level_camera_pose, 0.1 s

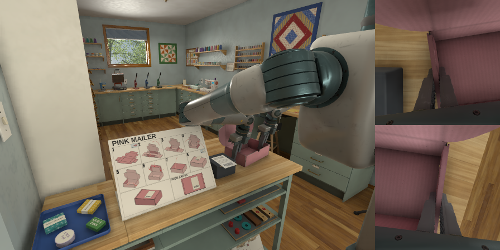R 459 507 1105, -13 97 19, 80 -1 60, 9. L 265 517 988, -12 98 18, 80 -1 60, 9. Base. Camera 544, 0 30 95, 100 1 0
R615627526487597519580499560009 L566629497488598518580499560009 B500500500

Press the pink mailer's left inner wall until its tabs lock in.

R615626526487598516580500560000 L566630497487598517580501560006
